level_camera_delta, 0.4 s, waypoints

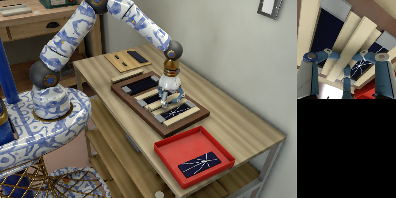R 107 713 940, -1 100 0, 59 1 -81, 32, tips 0 -26 133, 19 13 132, -19 13 132. Base. Camera 1592, 2 59 80, 100 -3 0

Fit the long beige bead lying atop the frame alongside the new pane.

R500483500500500500485t500508496i495495497m505494497
